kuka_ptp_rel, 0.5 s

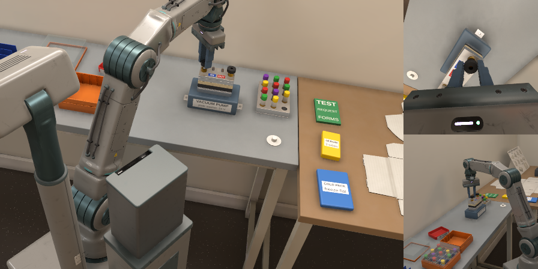R joints 80 20 0 71 0 89 -154, 151 -507 160, -1 0 -100, 96 -28 -1, 26. Torso joints 306. Base. Camera -530 353 931, 43 -56 -70, -73 -67 9

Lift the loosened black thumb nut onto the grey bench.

PTP_REL {A1 -2.30, A2 -6.57, A3 -3.27, A4 5.23, A5 0.78, A6 1.46, A7 19.59}
GRIP(18.0)
